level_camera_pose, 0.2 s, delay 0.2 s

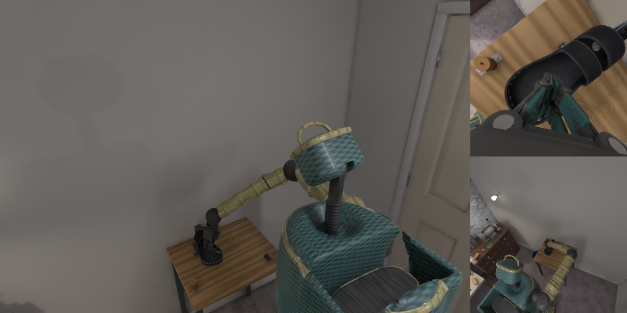R -214 1182 1254, -22 97 11, 43 0 90, 1. Camera 1313, -2 45 89, 100 5 0
R446796564478597511543500590001

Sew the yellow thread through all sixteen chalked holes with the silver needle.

R444796559477597498492500600000
